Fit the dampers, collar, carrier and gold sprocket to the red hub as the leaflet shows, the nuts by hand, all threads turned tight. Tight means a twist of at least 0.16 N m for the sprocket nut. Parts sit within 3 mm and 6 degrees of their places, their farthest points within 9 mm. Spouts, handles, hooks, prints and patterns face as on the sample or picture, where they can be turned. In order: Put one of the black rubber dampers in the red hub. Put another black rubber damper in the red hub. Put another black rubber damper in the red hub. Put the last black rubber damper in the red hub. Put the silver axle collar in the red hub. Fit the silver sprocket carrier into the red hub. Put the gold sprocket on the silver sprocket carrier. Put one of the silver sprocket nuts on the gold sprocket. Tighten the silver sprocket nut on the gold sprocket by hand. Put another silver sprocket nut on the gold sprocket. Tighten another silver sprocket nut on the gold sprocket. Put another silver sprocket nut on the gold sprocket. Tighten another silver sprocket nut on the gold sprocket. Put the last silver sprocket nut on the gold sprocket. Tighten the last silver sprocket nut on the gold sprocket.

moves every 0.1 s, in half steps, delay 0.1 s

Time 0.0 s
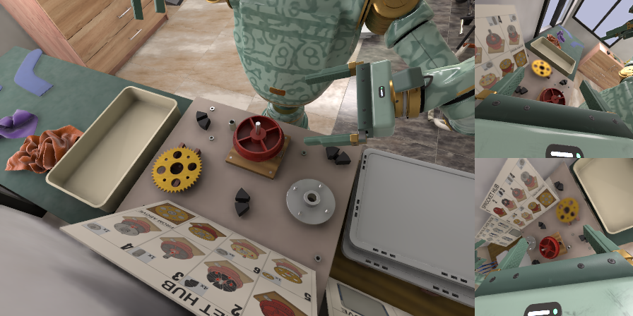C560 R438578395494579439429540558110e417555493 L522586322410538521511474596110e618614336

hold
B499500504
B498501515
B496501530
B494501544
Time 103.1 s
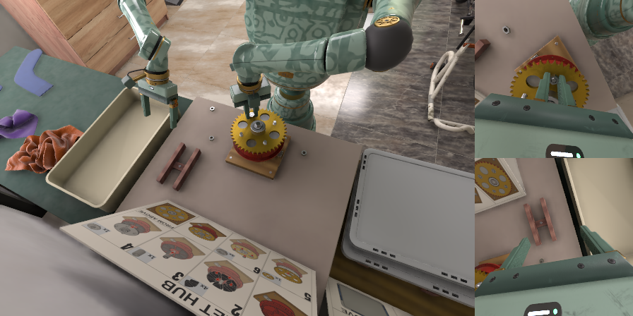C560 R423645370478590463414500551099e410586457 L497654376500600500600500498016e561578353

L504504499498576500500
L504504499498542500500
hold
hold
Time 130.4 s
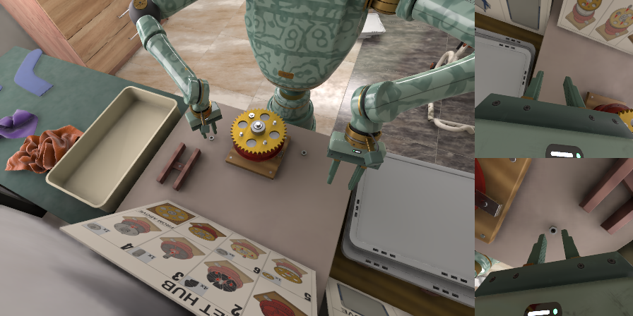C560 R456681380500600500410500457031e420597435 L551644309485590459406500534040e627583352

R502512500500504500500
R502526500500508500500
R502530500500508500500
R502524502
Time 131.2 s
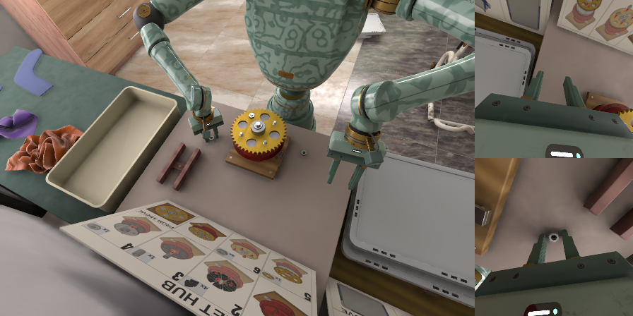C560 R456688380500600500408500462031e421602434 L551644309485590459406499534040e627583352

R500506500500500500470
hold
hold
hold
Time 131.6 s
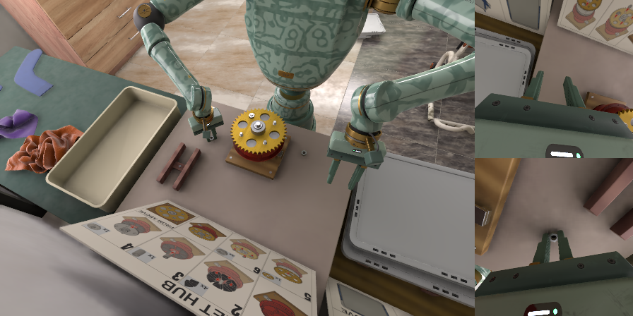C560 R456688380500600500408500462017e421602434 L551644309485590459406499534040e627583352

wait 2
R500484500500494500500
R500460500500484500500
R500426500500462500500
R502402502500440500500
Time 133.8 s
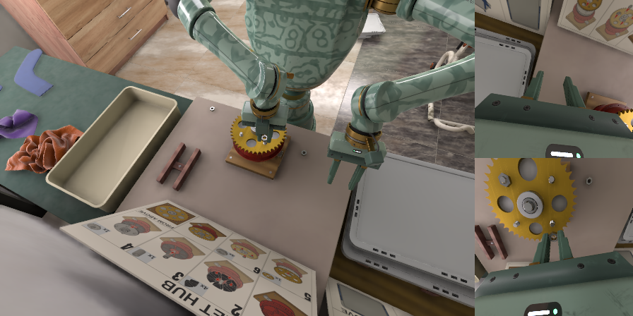C560 R505649347500600500598500481017e462576403 L551644308485590459406500534040e627583352

R498516500
hold
R500500502
hold
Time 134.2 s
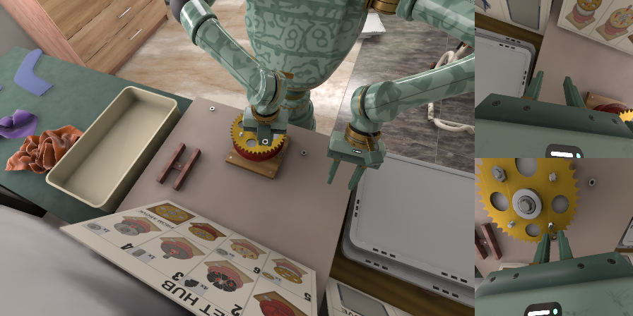C560 R505650347500600500598500482017e462577402 L551644309485590459406499534040e627583352

R499498504
R500504512
R500510520
R500512518
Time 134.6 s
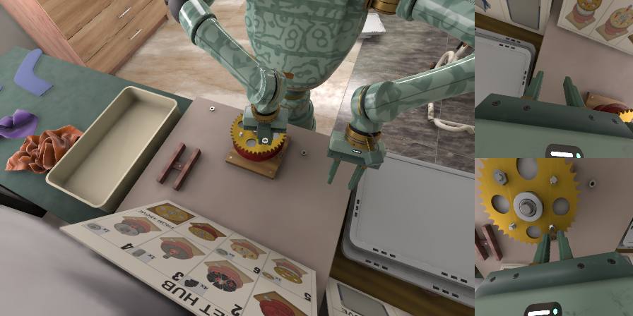C560 R504651349500600500598500482017e460577403 L551644309485590459406499534040e627583352

R500512510
R501514504
R502514500
hold
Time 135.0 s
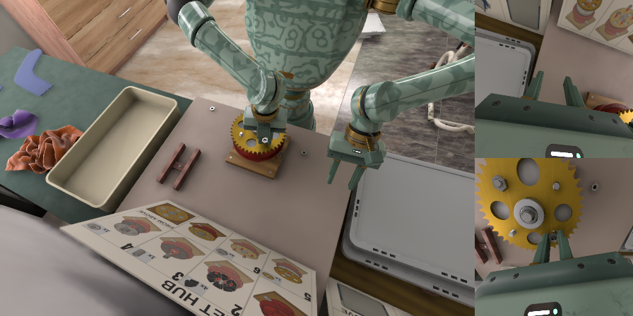C560 R505654350500600500598500482017e460579403 L551644309485590459406499534040e627583352

R500504502
hold
hold
R500504502500528500500
R500502502500560500500
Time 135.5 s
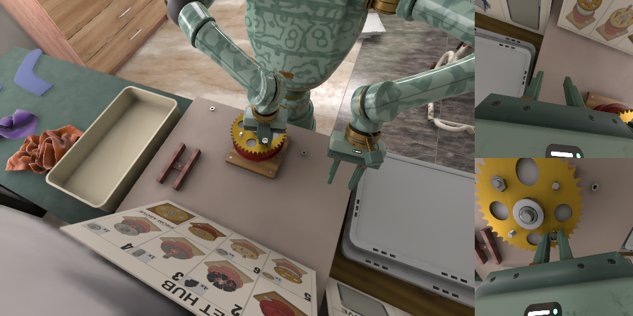C560 R505654350500600500597500474017e460579403 L551644309485590459406499534040e627583352

R500502502500588500500
R498502502500608500500
R498502502500616500500
R498504500500620500500
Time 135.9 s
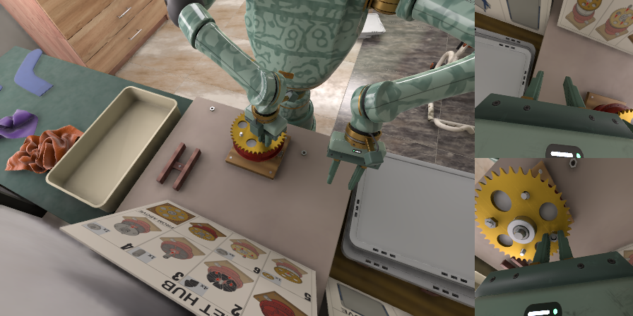C560 R504654350499600500544500410017e459580403 L551644309485590459406499534040e627583352

R498504500500618500500
R498504500500618500500
R498504500500616500500
R498504502500618500500
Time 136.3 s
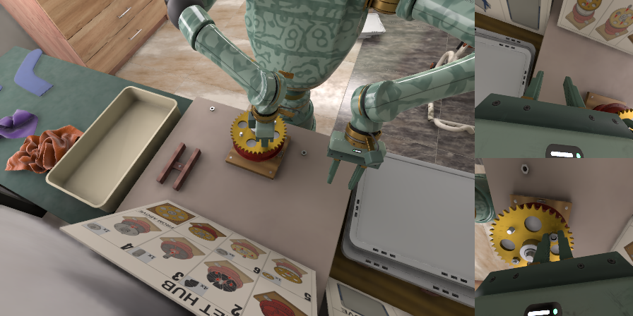C560 R504654350499600500470500405017e459581403 L551644309485590459406499534040e627583352

R498504500500618500500
R498504500500618500500
R498504500500618498500
R498504500500618498500
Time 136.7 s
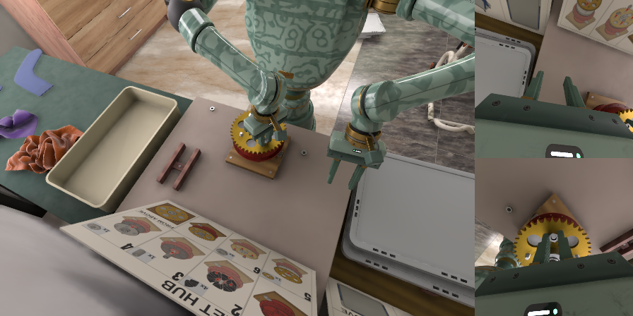C560 R505654350500600501408500462017e458583403 L551644309485590459406499534040e627583352

R498504500500618500500
R498504502500618500500
R498504502500618500500e491524502
R498504502500620500500
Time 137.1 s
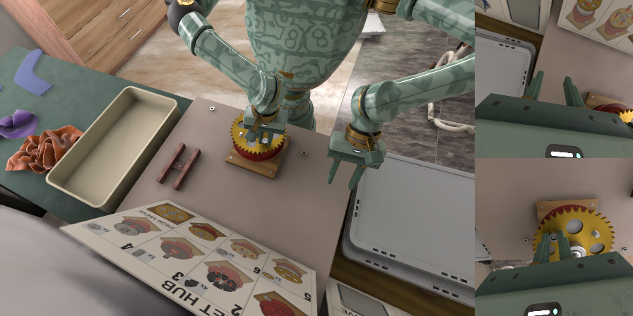C560 R505654350500600500412500547017e457586403 L551644309485590459406499534040e627583352

R498504502500616498500
R498504502500616498500
R498504502500618498500
R498504502502620498500
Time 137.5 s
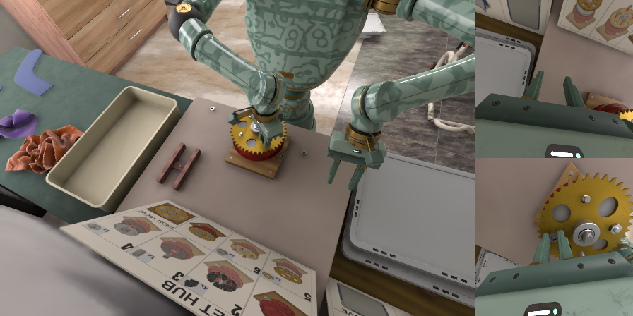C560 R505654350500600500479500598017e456590403 L551644309485590459406499534040e627583352

R498504502502618498500
R498504502502614500500
R498504502502600500500
R498504502500572498510
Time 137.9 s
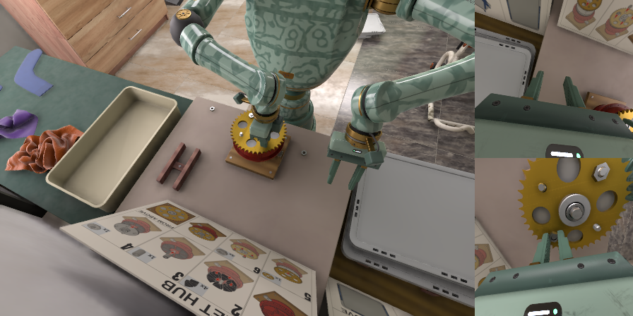C560 R505654350500600499562500579017e456594404 L551644309485590459406499534040e627583352

R498504502500516500509
R498502502502460500500
R500498502500420500500
R502498502500400500500
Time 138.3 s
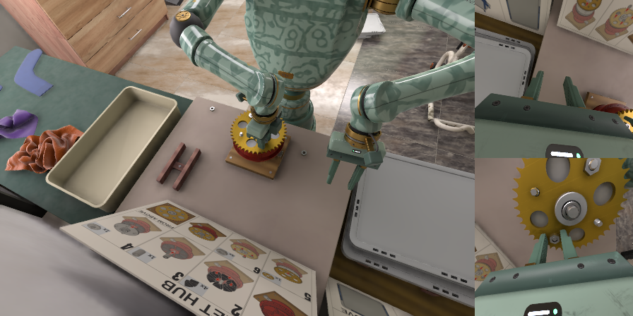C560 R504655350501600500531500595027e456593404 L551644309485590459406499534040e627583352

R500496502500392500500
R500496500500390500500
R500498500498390500500
R500498502498390500500
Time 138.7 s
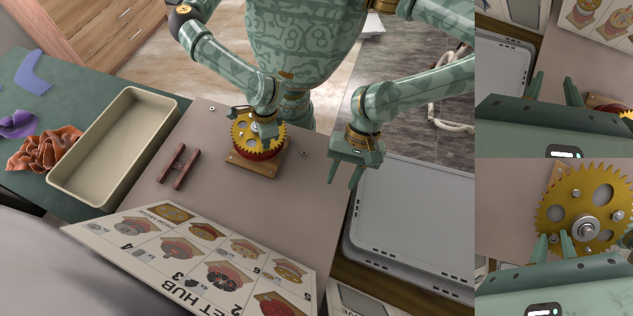C560 R504654350501600500461500592026e457589403 L551644309485590459406499534040e627583352

R500496502500390500500
R500496500500390502500
R500498500498388502500
R500498502500390500500
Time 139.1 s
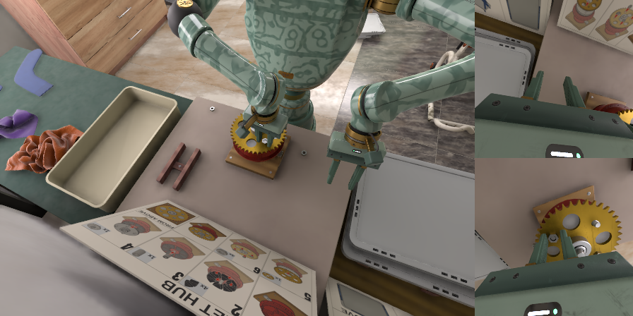C560 R504654350500600500405500533026e458585403 L551644308485590459406499534040e627583352

R500500502500392500500
R500500500500390500500
R502500500500390500500
R502498500500390500500
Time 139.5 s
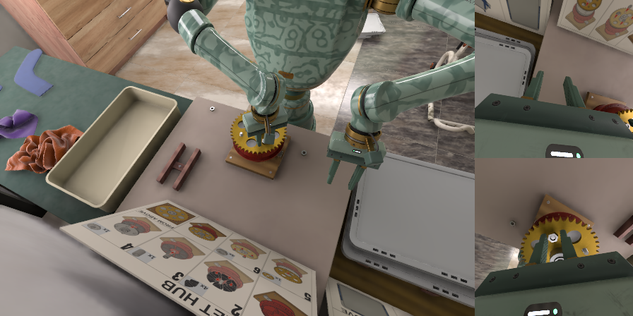C560 R504654350499600501411500454026e459583403 L551644309485590459406500534040e627583352

R500498502498388500500
R500498502498390500500
R500500502500390500500
R500500500500390500500
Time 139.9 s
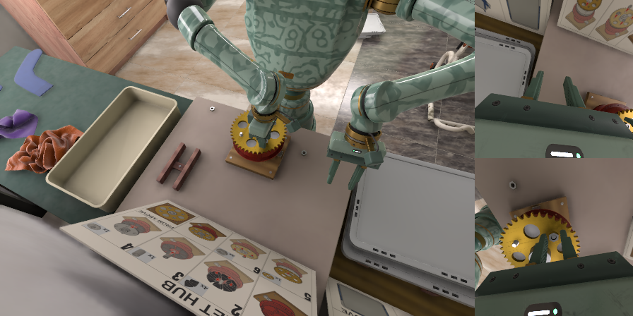C560 R504654350500600500485500401026e459580403 L551644309485590459406500534040e627583352

R500498500500392500500
R500498500500390500500
R500500502500390500500
R500500502498388502500
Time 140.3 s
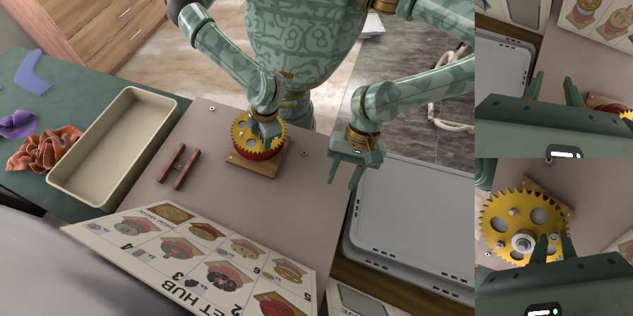C560 R504654350500600500554500416026e459579403 L551644309485590459406499534040e627583352

R500498500498390500500
R500498500500392500500
R500498500500408502500
R502500500500432502475
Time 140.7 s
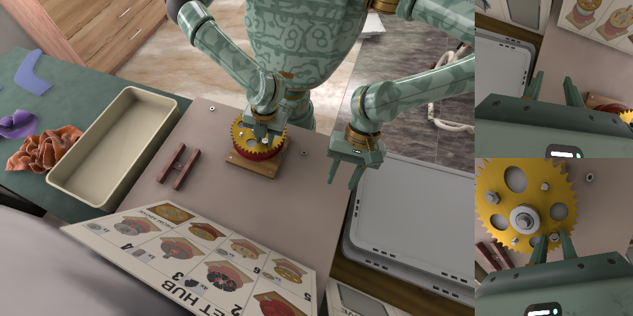C560 R504654350500600499597500478026e460577403 L551644309485590459406500534040e627583352

R502500502500488500500
R500500502500542500500
R500500502500580500500
R500500502500600498500e494516499
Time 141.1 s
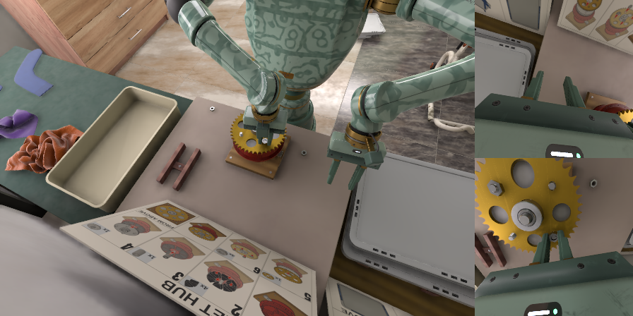C560 R505654350500600499591500459017e460578403 L551644309485590459406500534040e627583352

R500500502500606498500
R500500502500610498500
R500500502500610498500
R500500502500610498500
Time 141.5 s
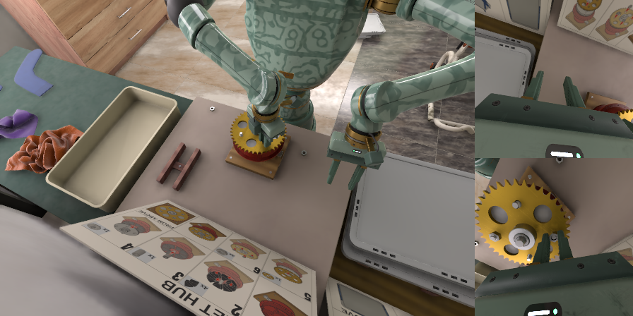C560 R504654350499600500533500406017e459580403 L551644309485590459406499534040e627583352

R500500502500608498500
R500500502500610498500
R500500502500608498500
R500500502500610498500
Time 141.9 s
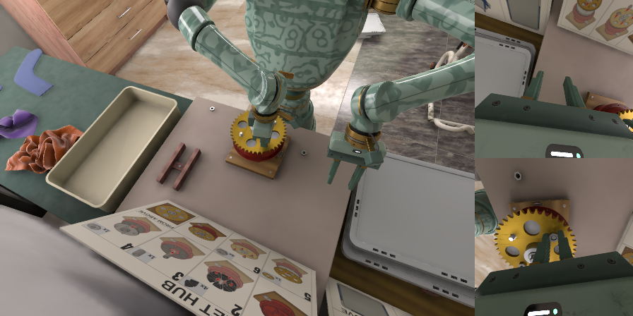C560 R505654350499600500445500416017e459582403 L551644309485590459406499534040e627583352

R500502500500610498500
R500502500500608500500
R500502500500608500500
R500502500500610500500
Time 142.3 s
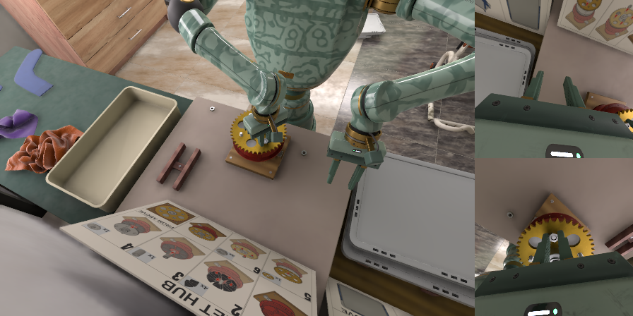C560 R505654350500600501404500473017e458584403 L551644309485590459406499534040e627583352

R498502500500608500500
R498502500500608498500
R498502500500610498500
R498502500500610500500
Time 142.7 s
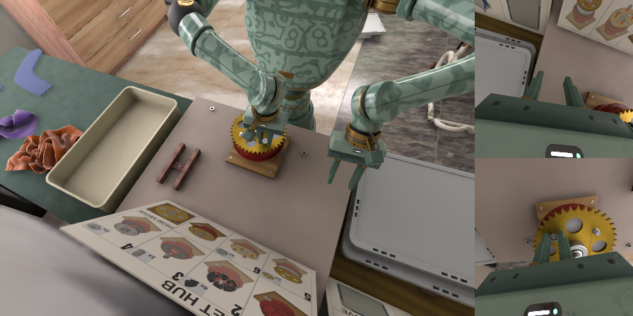C560 R505654350500600500420500560017e457586403 L551644309485590459406499534040e627583352

R498502500500610500500
R498502500500610498500e494524501
R498502502500608498500
R498502502500606500500
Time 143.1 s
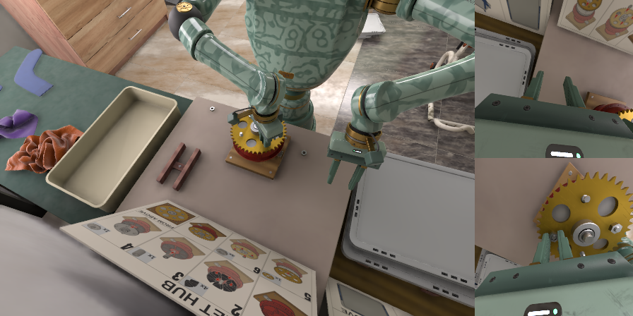C560 R505654350500600500479500598017e456590403 L551644309485590459406499534040e627583352

R498502502500590500500
R498502502500570498500
R498502502500540500500
hold
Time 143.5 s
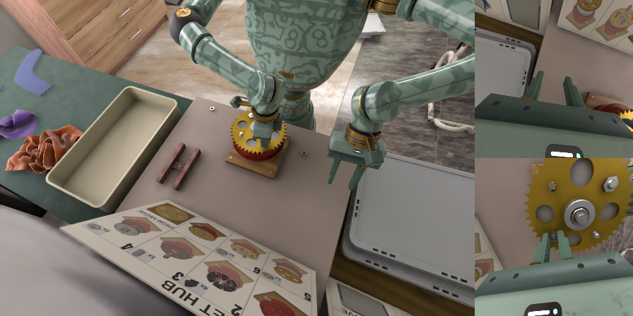C560 R505654350500600500530500595017e456592404 L551644309485590459406499534040e627583352

hold
hold
R498502502500472500510
R500502502500440500509
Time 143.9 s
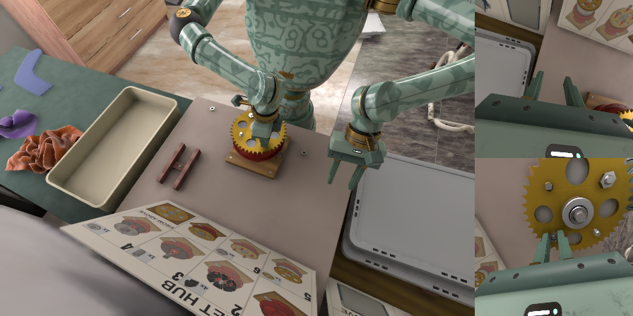C560 R505654350501600500524500597025e456592404 L551644309485590459406499534040e627583352

R500500502500412500500
R502496500500398502500
R502496500500390502500
R502498502500388500500
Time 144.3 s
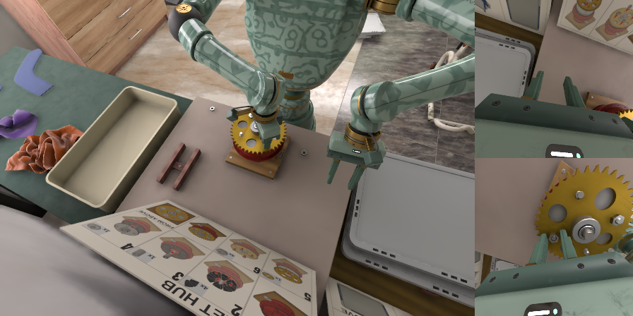C560 R505654350500600501453499588026e457588403 L551644309485590459406499534040e627583352

R500498502500390500500
R500498500498388500500
R498498500498390500500
R500498500500388500500
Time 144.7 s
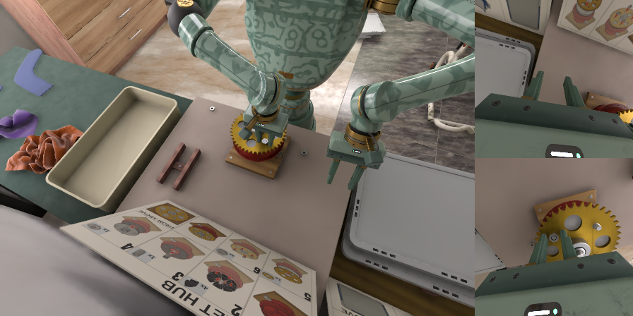C560 R505654350500600500403500526026e458585403 L551644309485590459406499534040e627583352

R500498502500388500500
R500498500500388500500
R500500502500388500500
R500500502498388500500
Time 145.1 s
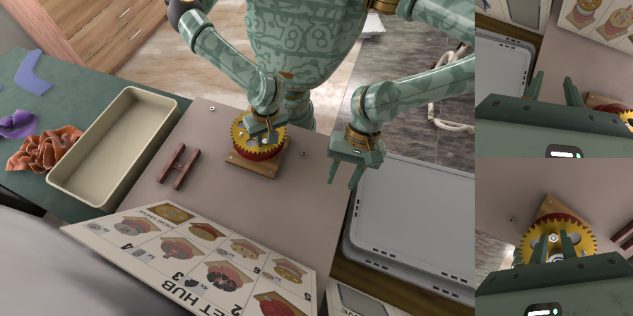C560 R505654350500600501423500437026e459582403 L551644309485590459406499534040e627583352

R500498500498388500500
R500498500500390500500
R500500500500390502500
R500500502500390502500
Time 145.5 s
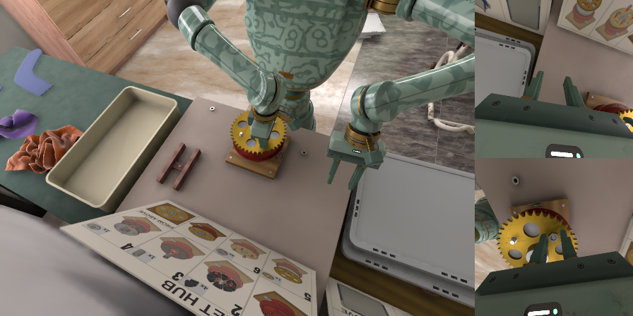C560 R504654350499600500485500401026e459580403 L551644309485590459406499534040e627583352

R500498502500388500500
R500498500500392500500
R500500500500408500500
R500500500500432500475
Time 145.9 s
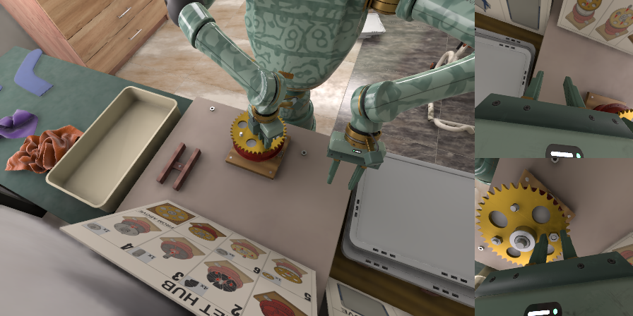C560 R504654350499600500563500423023e460579403 L551644309485590459406499534040e627583352

R500498502500488500500
R500498502500542500500
R500498502500582500500
R500498502500604500500e496514499
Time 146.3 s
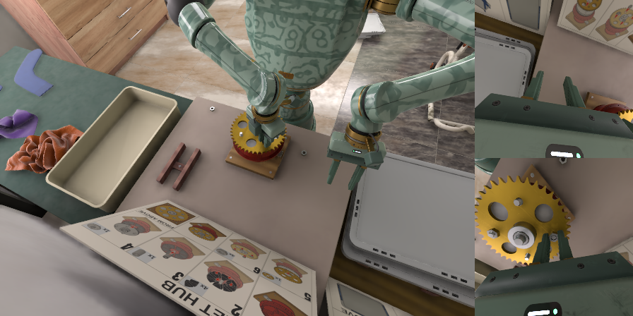C560 R504654350499600500541500409017e460579403 L551644308485590459406499534040e627583352

R502498502500610500500
R502498500500612498500
R502498500500610498500
R502498500500612500500
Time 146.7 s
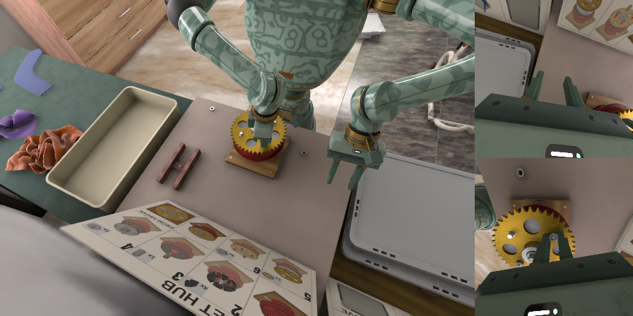C560 R504654350499600500460500408017e459582403 L551644309485590459406500534040e627583352

R502498500500610500500
R502498500500610500500
R500498500500610500500
R500498500500612498500
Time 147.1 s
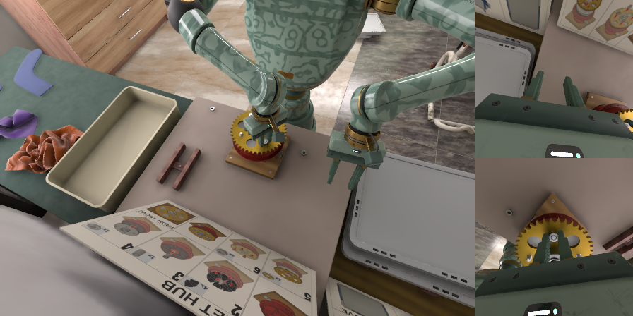C560 R505654350499600501406500467017e459583403 L551644309485590459406500534040e627583352

R500500500500612500500
R500500500500610500500
R500500500500612500500
R500500500500612500500
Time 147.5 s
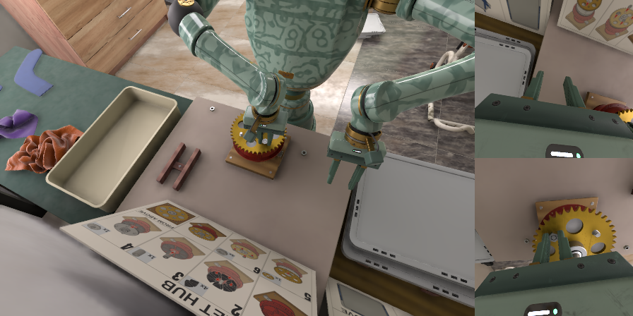C560 R505654350500600501413499548017e458586403 L551644309485590459406499534040e627583352

R500500500500612500500
R500500500500612498500
R500500500500612498500e493524503
R500500502500608500500
